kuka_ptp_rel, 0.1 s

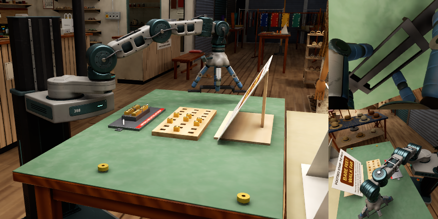R joints -35 -29 59 37 2 84 -68, 426 577 77, 0 0 -100, -65 76 0, 55, tips 0 -37 157, 107 0 151, 0 37 157, -107 0 151. Torso joints 577. Base. Camera 1358 -718 400, -68 69 -27, 71 70 0

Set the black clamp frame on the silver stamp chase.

PTP_REL {A1 6.03, A2 -6.91, A3 -4.10, A4 7.25, A5 0.15, A6 -3.20, A7 -2.63}
GRIP(40.0)
SET_index({index_x -1.9, index_y 0.0, index_z 1.3})
SET_ring({ring_x -1.9, ring_y 0.0, ring_z -1.5})
